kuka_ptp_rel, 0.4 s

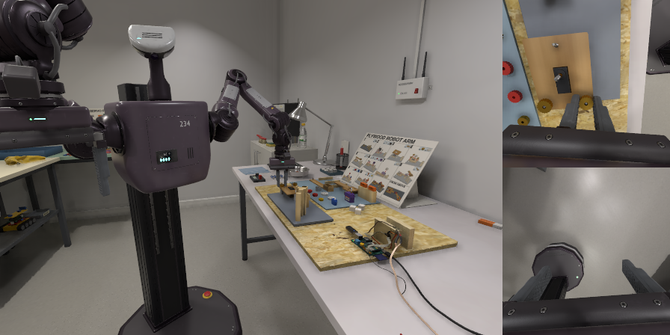R joints -12 139 27 106 -80 48 128, 425 -323 299, 0 0 -100, 0 -100 0, 110. L joints 40 144 -75 136 -49 14 -128, 145 488 73, 0 0 -100, -65 -76 0, 21. Torso joints 591. Base. Camera 847 -339 410, -72 66 -23, 68 73 -3

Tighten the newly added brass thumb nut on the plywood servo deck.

L: PTP_REL {A1 -1.65, A2 0.41, A3 0.25, A4 0.11, A5 1.58, A6 0.32, A7 -17.69}
L: GRIP(36.2)
